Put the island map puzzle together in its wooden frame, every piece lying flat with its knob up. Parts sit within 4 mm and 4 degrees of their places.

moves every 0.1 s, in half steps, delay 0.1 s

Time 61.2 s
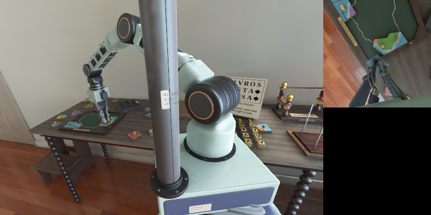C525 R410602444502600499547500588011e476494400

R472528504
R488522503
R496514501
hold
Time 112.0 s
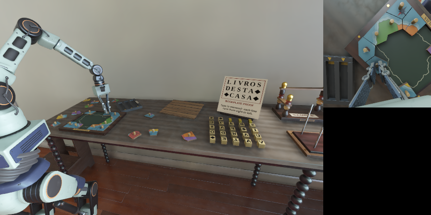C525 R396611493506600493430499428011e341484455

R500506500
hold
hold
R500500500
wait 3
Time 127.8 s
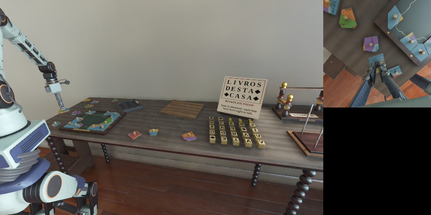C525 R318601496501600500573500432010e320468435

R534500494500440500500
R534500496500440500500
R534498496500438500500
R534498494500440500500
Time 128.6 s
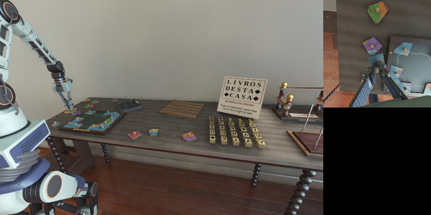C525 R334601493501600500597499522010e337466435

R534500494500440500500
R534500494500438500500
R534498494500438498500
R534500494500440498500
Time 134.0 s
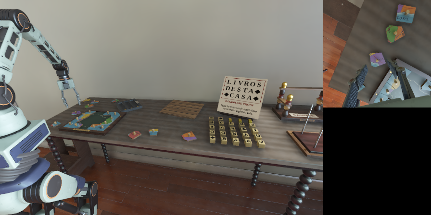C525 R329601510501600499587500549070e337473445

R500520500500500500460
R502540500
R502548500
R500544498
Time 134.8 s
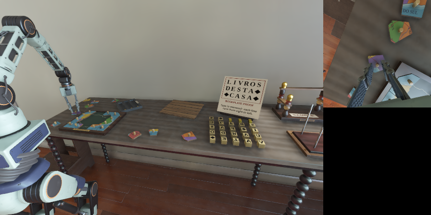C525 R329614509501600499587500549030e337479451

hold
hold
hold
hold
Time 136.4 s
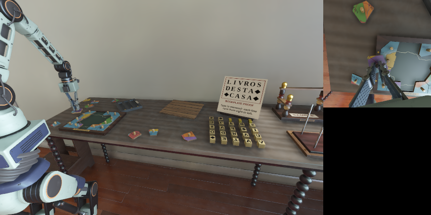C525 R346601489500600499600500503011e341464433

R561504427500546500500
R555510434498532498500
R535522457498516498500
R519530477
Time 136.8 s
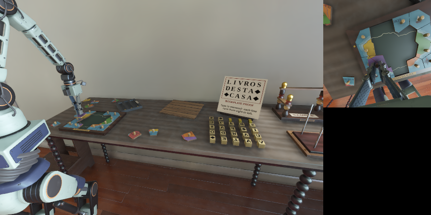C525 R359602473500600499594500467011e344460426

R508526490
R502514498
R500506500
hold
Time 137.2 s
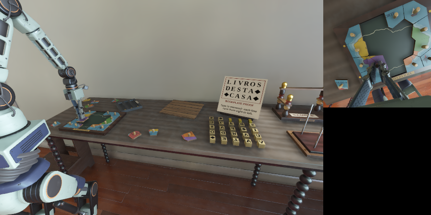C525 R362607469500600499594500465011e346462428

hold
hold
R498502500
R498508502500502500500
R500510502
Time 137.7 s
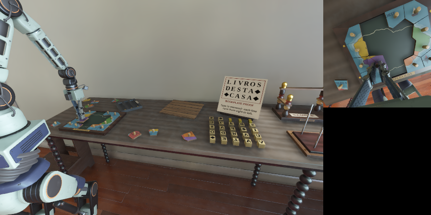C525 R362608470500600499594499465011e346462429

R500512500
R500512500
R500510500
R500508500
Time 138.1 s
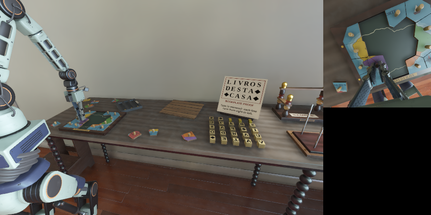C525 R362611470500600499594499465011e347463431

R498508500
R498506500
hold
hold
R500504500500500500519
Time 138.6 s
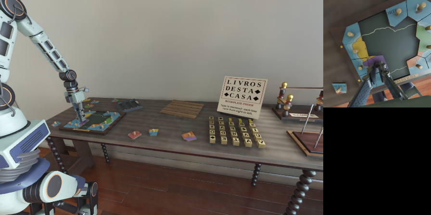C525 R362612470500600499593499465011e347464432

hold
R500502500
hold
hold
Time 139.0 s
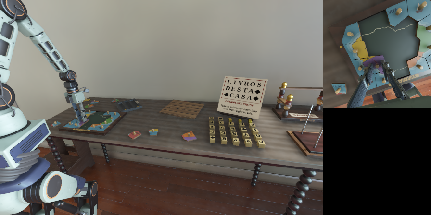C525 R361612470500600499594499465030e347465433

hold
R500476500
R498454500500500500540
R481450498
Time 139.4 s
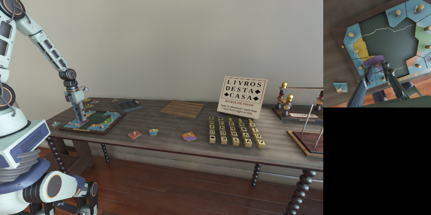C525 R362609470500600499593499464030e347463431

R457462500
R422476501500496500500
R396488503500492500500
R379496501500490500500
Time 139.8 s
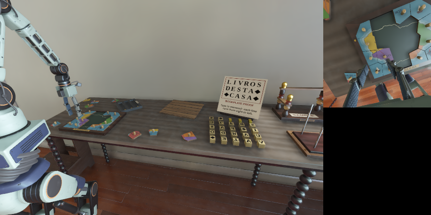C525 R349602470500600499594499466070e341459423

R377500499498492500500
R389500501500492502500
R402500502500492502500
R426500500
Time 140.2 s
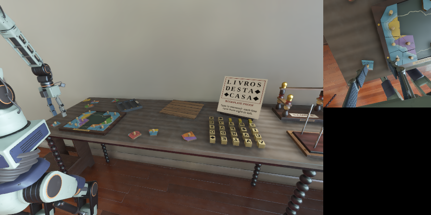C525 R325601470501600500596499472070e330458422

R445502500
R471502500
R492500500
hold
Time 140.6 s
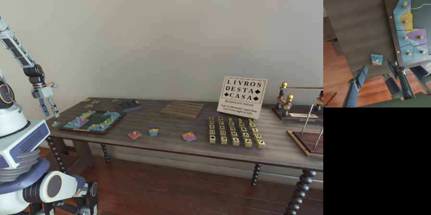C525 R315602470501600499596499474070e325459422

hold
hold
R500520502500500500460
R500540502
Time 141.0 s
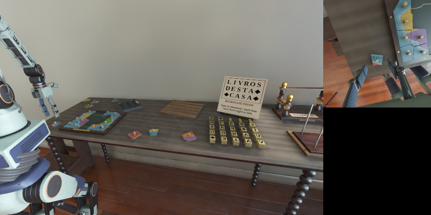C525 R315602470501600500596499474070e325459422

R500548500
R500542500
R500536500
R500526500
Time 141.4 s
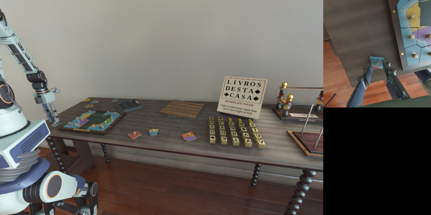C525 R315612471501600499596499474030e323465431

R500514500
R500506500
hold
hold
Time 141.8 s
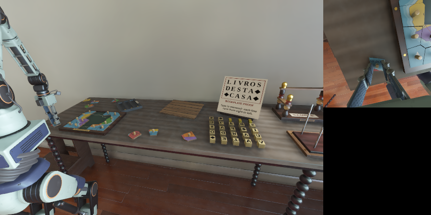C525 R315614471501600499596499474030e322466433

R500500498500500502477
hold
R500500500500500500500
hold
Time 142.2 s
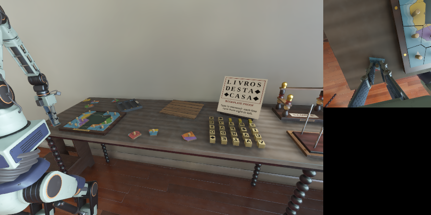C525 R315614470500600499596500474012e323466433

hold
hold
R500496500
R500476500
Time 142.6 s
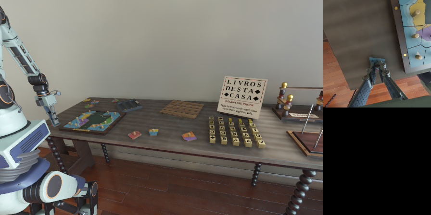C525 R315614470500600499596500474010e323466433

R504454501
R518444506500498500500
R536448512500496500500
R561466523498492500500
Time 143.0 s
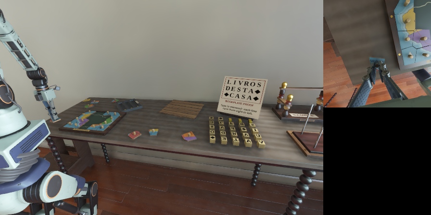C525 R319604472500600500597500475010e327460425

R581482533500488500500
R597494539500484500500
R603500538500482498500
R607502539500480498500
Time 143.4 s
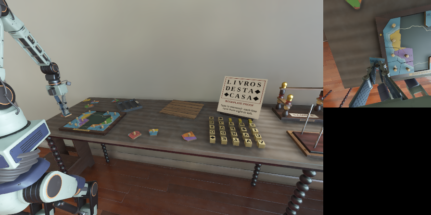C525 R336601478499600499599501484010e334460426

R606500541502478498500
R606500541502480498500
R605500540502480498500
R603502538500480500500
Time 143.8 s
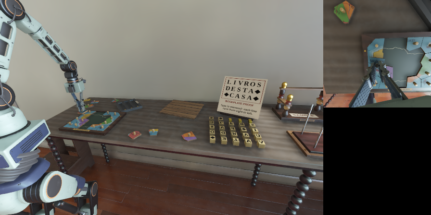C525 R359601487500600499600500500010e345464432

R599502537500484500500
R586506534502490498500
R570514527502494498500
R545524516
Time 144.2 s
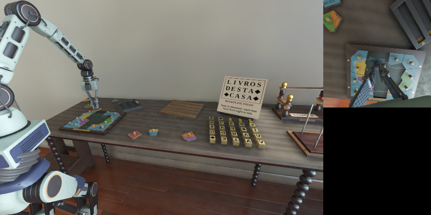C525 R381603495500600498599501511010e358471438

R523528509
R507522503
R500512500
R498506500
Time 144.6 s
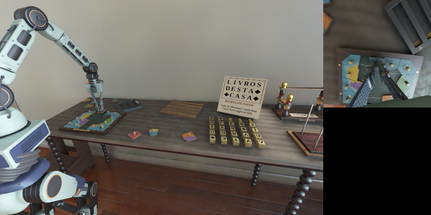C525 R384607496500600499599500511010e361474441

hold
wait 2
R500502500
R500506500500498500500
R498510500
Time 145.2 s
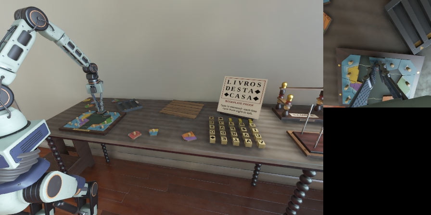C525 R384608496500600499599500511010e361474441

R498512498
R500512498
R502510500
R502508502
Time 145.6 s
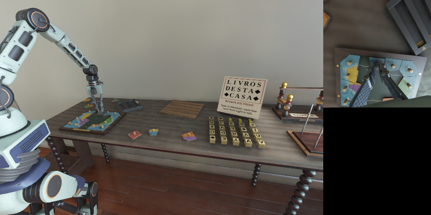C525 R383610496500600499599500512010e361475442

R503506503
R500506502
hold
hold
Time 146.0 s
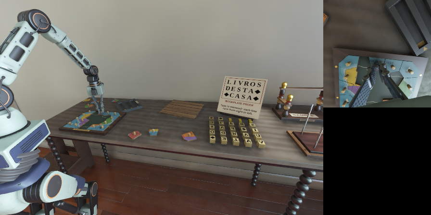C525 R384612496500600499599500512010e362476443

R500500500
hold
hold
hold
R500500500500500500519
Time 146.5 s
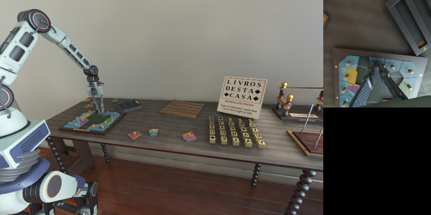C525 R384612496500600499599500512010e361476443

hold
hold
hold
hold
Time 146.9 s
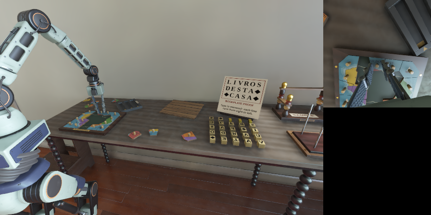C525 R384612496500600499599500512030e361476443

hold
R500482500
R500462502500500500540
R501456514
R503462530
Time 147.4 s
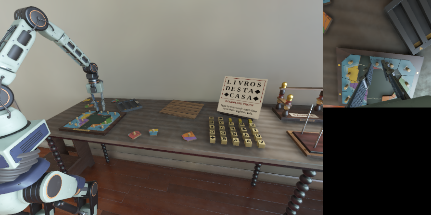C525 R384606497500600499599500512034e361474441

R506474560502502502500
R507486587506504501500
R510496606511506502500
R509498613513508501500
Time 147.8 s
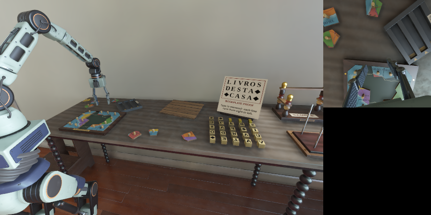C525 R385601512500600502600500510070e361477444

R512498616513510501500
R510500615513510501500
R509500613514510499500
R510500606514508499500
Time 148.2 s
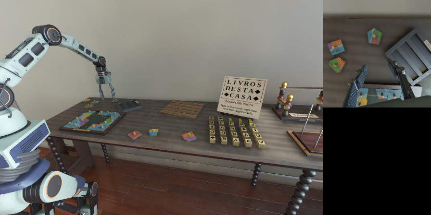C525 R387601537499599510600501503070e363490454

R509500594512506499500
R509500584508506500500
R506500564
R505500548
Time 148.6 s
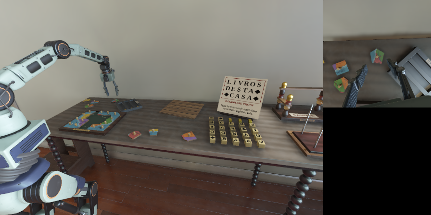C525 R389601556500599516600500498070e363507463

R504500526504500499500
R502500510
hold
hold
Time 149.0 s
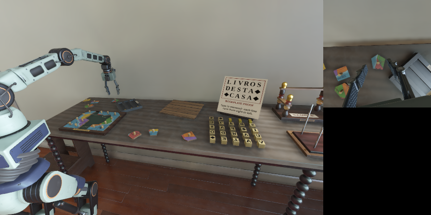C525 R390601561500598517600500498070e363516467

hold
R500520500500500500460
R500538500
R500550500
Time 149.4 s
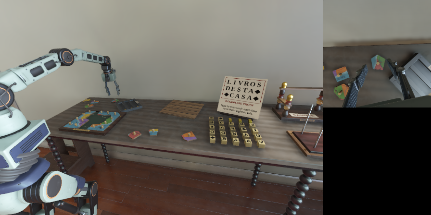C525 R390604561500598517600500498066e364516467

R502544502
R502536500
R500526500
R498516500
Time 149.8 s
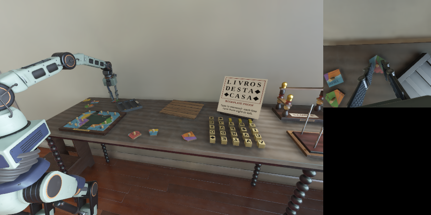C525 R390613561500598517600500498030e364521468

R500508502502500500477
hold
R500498500500500500500
hold
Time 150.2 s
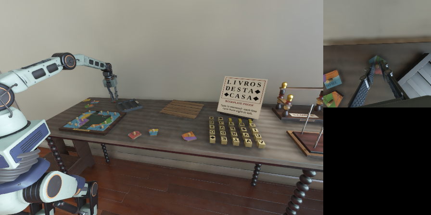C525 R390614561500598518600500498011e364522468

hold
hold
R500496498
R500474498
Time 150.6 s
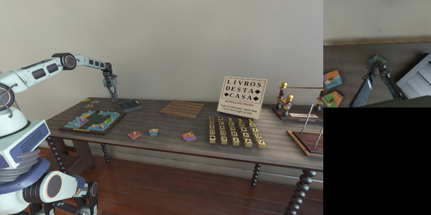C525 R390614561500598518600500498011e364522468

R501450496
R501442477500504500500
R504448456500510500500
R506466429498526500500
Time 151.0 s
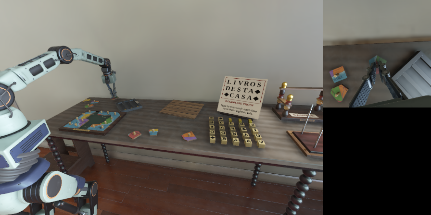C525 R390604558501598518600500496011e364514466

R508484410498542500500
R506496400498552500500
R507500398498558500500
R506504400496560501500
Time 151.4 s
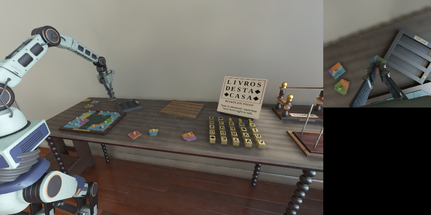C525 R392601539507598518593500464011e360491456

R506502402496560501500
R508502400496560501500
R508502400498558500500
R508502400498560500500
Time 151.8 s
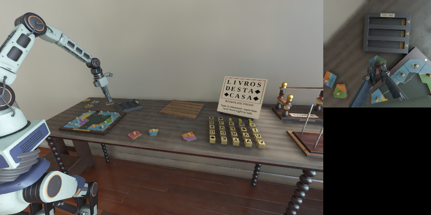C525 R394601514514598512564500423011e350477447

R507500404498558500500
R506502402496558501500
R508502400498554500500
R507506406498538500500
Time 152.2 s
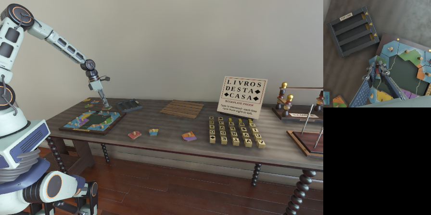C525 R395601495517598505530500405011e345472443

R506510421498522500500
R506522445
R503530469
R501526487
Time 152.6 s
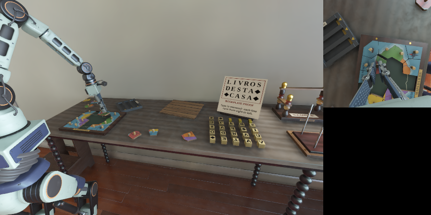C525 R396604480518598503516500401011e344468438

R500514498
R500504502
R500502500
hold
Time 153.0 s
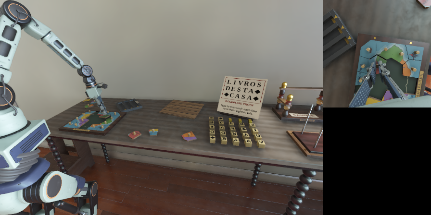C525 R396607480518598502516499401011e345470440

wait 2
R500500502
R502502502
R502506500
R500508500
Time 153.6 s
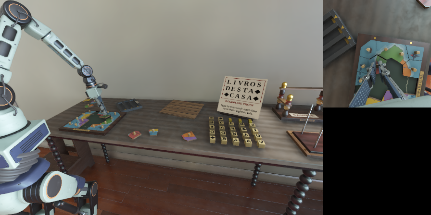C525 R396608480518598502516499401011e345470440

R500510500
R502510500
R502508502
R502508502
